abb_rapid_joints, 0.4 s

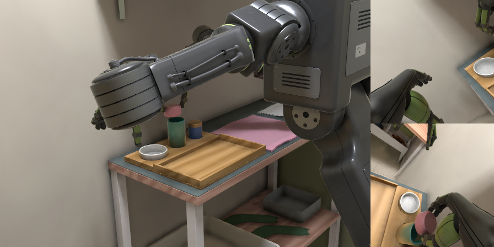R joints 47 14 -49 100 42 -80 -8, 493 24 153, 17 -8 -98, 45 89 0, 45, tips 15 15 124, 24 77 126, 5 74 125, -10 43 56, -22 42 51. L joints 26 80 -44 138 26 -61 68, 409 289 162, 20 0 -98, -98 1 -20, 96, tips 15 12 123, 21 -106 124, 4 -106 125, -13 -107 122, -28 -104 102. Torso joints 464. Base. Camera -428 955 544, 65 -69 -33, -74 -67 -4
T_ROB_R: MoveAbsJ [47.4,14.2,-48.9,100.5,41.9,-80.0,-8.0], vmax, fine, tool0;
T_ROB_R: g_MoveTo 45.3;
T_ROB_R: Set_thumb [15.2,15.4,124.5];
T_ROB_R: Set_index [24.0,76.9,125.8];
T_ROB_R: Set_middle [5.4,74.4,125.2];
T_ROB_R: Set_ring [-9.9,43.3,55.5];
T_ROB_R: Set_little [-21.7,41.6,50.9];
T_ROB_L: MoveAbsJ [25.8,79.8,-44.1,138.0,26.2,-60.9,68.2], vmax, fine, tool0;
T_ROB_L: g_MoveTo 96.0;
T_ROB_L: Set_thumb [15.0,12.0,123.1];
T_ROB_L: Set_index [21.1,-105.7,124.2];
T_ROB_L: Set_middle [4.0,-106.2,125.3];
T_ROB_L: Set_ring [-12.5,-106.9,121.5];
T_ROB_L: Set_little [-28.1,-104.4,102.2];
Set_torso [464.3];
Set_base [0.0,0.0,0.0];

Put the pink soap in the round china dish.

T_ROB_R: MoveAbsJ [48.5,4.8,-54.2,91.7,39.5,-75.8,-10.5], vmax, fine, tool0;
T_ROB_R: g_MoveTo 30.3;
T_ROB_R: Set_thumb [17.0,37.1,120.3];
T_ROB_R: Set_index [22.8,65.1,124.0];
T_ROB_R: Set_middle [5.5,65.4,123.0];
T_ROB_R: Set_ring [-10.1,43.6,55.3];
T_ROB_R: Set_little [-21.3,41.6,50.9];
T_ROB_L: MoveAbsJ [25.9,79.6,-44.1,138.1,26.2,-61.2,68.1], vmax, fine, tool0;
